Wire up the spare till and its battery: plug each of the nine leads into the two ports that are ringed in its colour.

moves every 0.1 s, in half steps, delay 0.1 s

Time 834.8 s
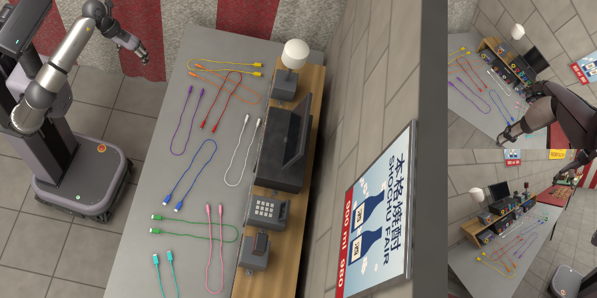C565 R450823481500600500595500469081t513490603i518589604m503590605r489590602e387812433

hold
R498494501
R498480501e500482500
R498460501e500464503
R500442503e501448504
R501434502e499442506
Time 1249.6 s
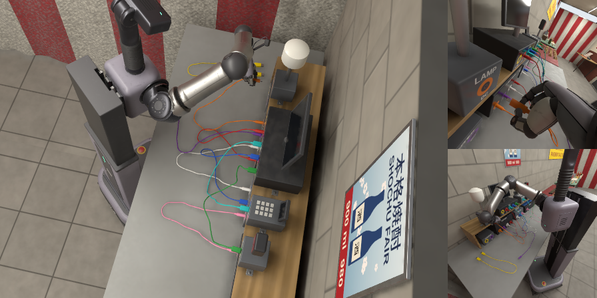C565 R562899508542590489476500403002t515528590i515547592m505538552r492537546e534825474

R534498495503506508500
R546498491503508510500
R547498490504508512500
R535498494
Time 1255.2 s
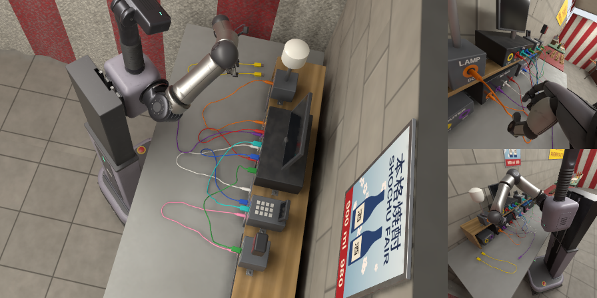C565 R542894516544590498495500400015t514520591i514559591m505537562r492534555e525816480

R395630557500406497500e464550593
R392632542500404497500e463560592
R387632521502402499500e458566588
R383632499503402498500e470586581
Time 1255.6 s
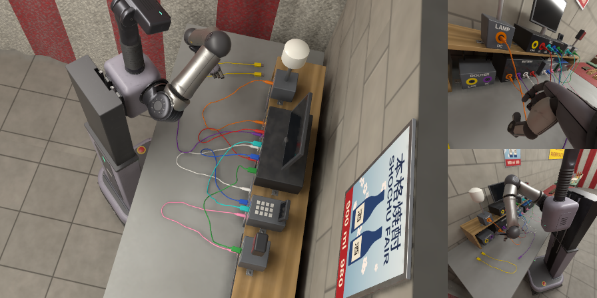C565 R524916527541589522548499413015t514520591i514559591m505537562r492534555e518825498

R379626480504404499500e489612570
R374614470503408500500e502640558
R380590468504422502500e502642543
R397566471504446502500e500626530
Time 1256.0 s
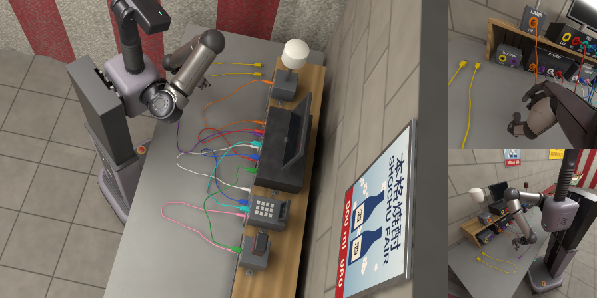C565 R508934526528588538582498443015t514520591i514559591m505537562r492534555e516838507

R425540478504468502500e497594517
R453520487e499556508
hold
hold
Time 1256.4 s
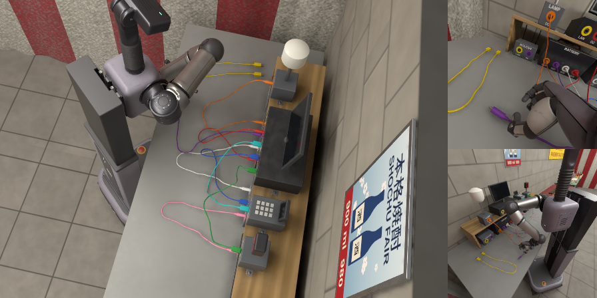C565 R494942523517588545593500464015t514520591i514559591m505537562r492534555e516856511

hold
R500500500
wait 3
R502502499
hold
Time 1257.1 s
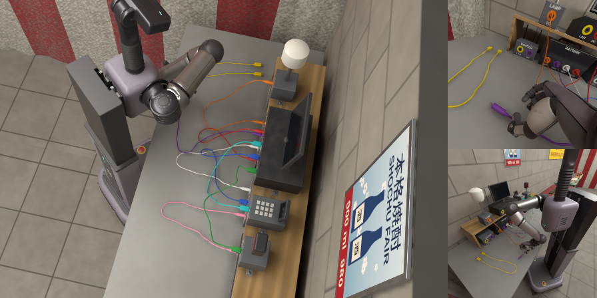C565 R493943522517588545593500465015t514520591i514559591m505537562r492534555e516856511

hold
hold
hold
R504514512503502498500
R507532527508504497500
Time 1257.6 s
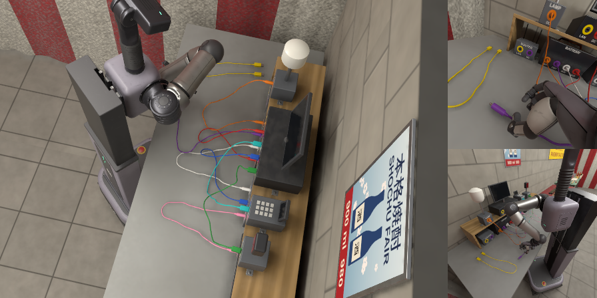C565 R493943522517588545593500464015t514520591i514559591m505537562r492534555e516856511

R510550537511504495500
R511558542512504496500e510576490
R509556533509504496500e519584481
R507550520e520572480
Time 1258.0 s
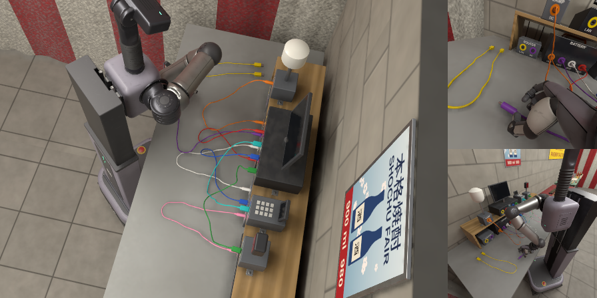C565 R495950528520585549593500462015t514520591i514559591m505537562r492534555e515862512

R506534508
hold
hold
Rt500504500i500496500
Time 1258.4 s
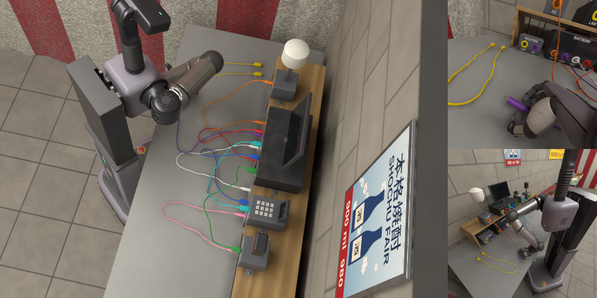C565 R496955530521584550592499461015t514520590i514558591m505537562r492534555e517871509

Rt500505500i500495500
hold
Ri501496501
Ri500496501
